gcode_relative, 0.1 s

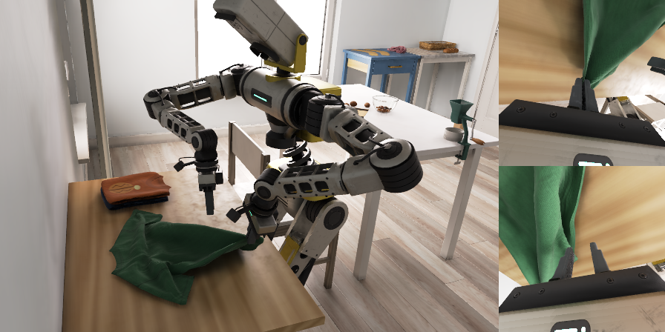R 281 20 77, -1 18 -98, -42 -89 -16, 31. L 248 216 82, 0 -37 -93, -13 -92 37, 3. Base. Camera 713 1041 710, -44 -80 -41, -88 47 3

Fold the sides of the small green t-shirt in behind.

T1 G91 G1 X-2.2 Y2.3 Z-2.0 A-0.5 B0.0 C-1.1 S31.3
T2 G91 G1 X0.0 Y0.0 Z0.0 A0.0 B0.0 C0.0 S0.9
